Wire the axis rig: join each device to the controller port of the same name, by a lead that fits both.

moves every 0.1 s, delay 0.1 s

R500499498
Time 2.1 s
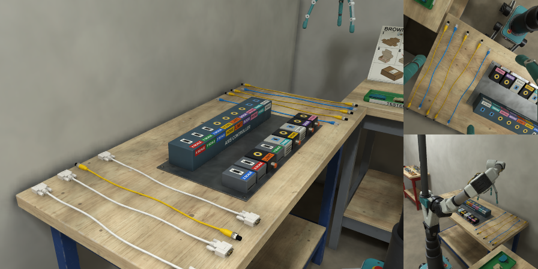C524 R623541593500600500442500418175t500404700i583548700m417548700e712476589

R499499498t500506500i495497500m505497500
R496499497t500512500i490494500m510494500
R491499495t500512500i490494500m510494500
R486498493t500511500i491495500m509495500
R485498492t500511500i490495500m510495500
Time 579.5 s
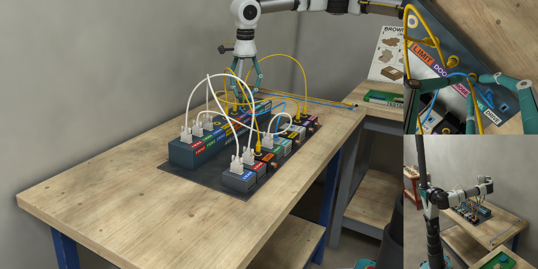C524 R540598560500600500535500594036t500476700i521512700m479512700e625516587

R500493498t500484500i514508500m486508500
R500485498t500485500i514508500m486508500
R500477498
R500471498500501500500
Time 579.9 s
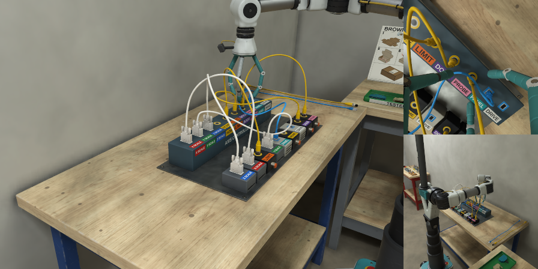C524 R540596560500600500535500594075t500456700i538522700m462522700e625516587

R500469499500503501500
R500469499500506501500
R500469499499509501500
R500470498499510500500
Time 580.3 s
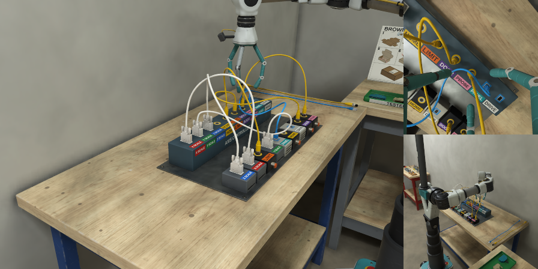C524 R540586560500600500538500592079t500454700i540523700m460523700e625511587

R500471499499511500500
R500471499499510500500
R500470499499510501500e502484498
R500470499499510501500
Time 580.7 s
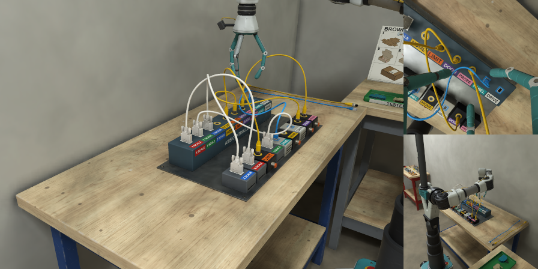C524 R540578560499600499548502588079t500454700i540523700m460523700e626507587

R500470499500511501500
R501470499499511500500
R500468499499510500500
R500461499499507500500
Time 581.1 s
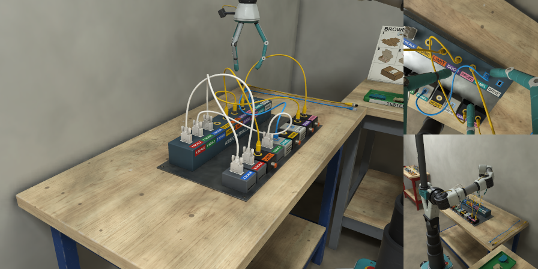C524 R540568560498600498558503581079t500454700i540523700m460523700e627502586

R500455498
R500455498500502500500
R501461498
R501474498
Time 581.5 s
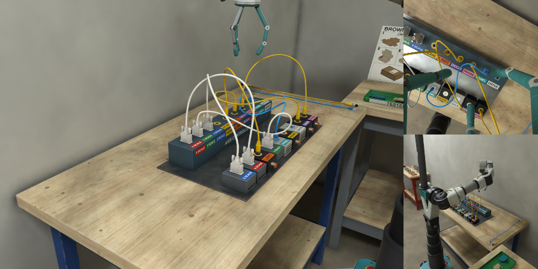C524 R539557560498600497562504579079t500454700i540523700m460523700e627497584

hold
hold
R500497498
hold
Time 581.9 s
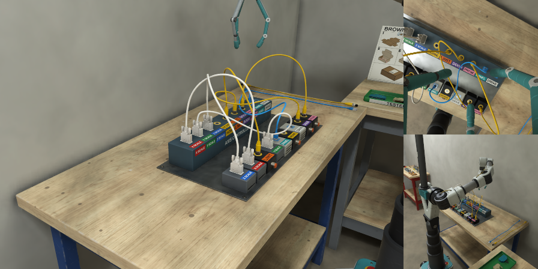C524 R540551560498600497562503578079t500454700i540523700m460523700e627494583

hold
B501499500
B508494500
B519486501
B528478501
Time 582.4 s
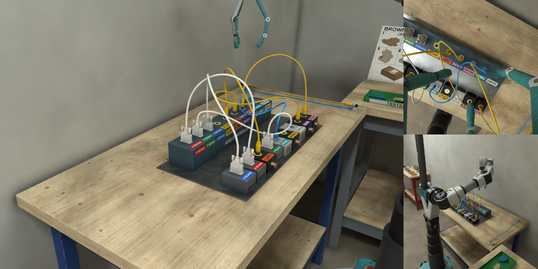C524 R539551560498600497562503578079t500454700i540523700m460523700e626494584

B529477501
B522483500
hold
hold
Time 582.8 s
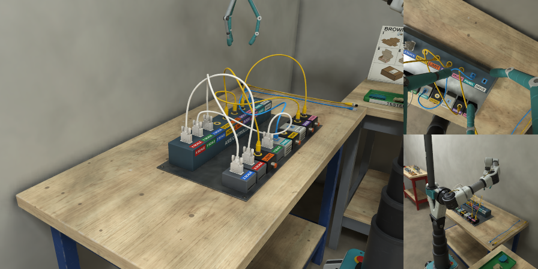C524 R535551573499600497562503578079t500454700i540523700m460523700e622494597

hold
hold
hold
hold
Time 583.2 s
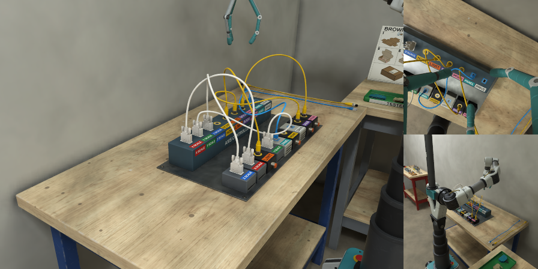C524 R534551573498600497562503579080t500454700i540523700m460523700e621493596

hold
hold
hold
hold
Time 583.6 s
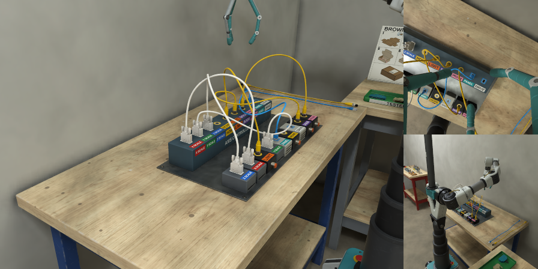C524 R535551574498600497562503578080t500454700i540523700m460523700e622494597

hold
R509499501499497501500t500505500i496498500m504498500
R521499506498493502500t500510500i491495500m509495500
R541498514495486503500t500512500i489494500m511494500
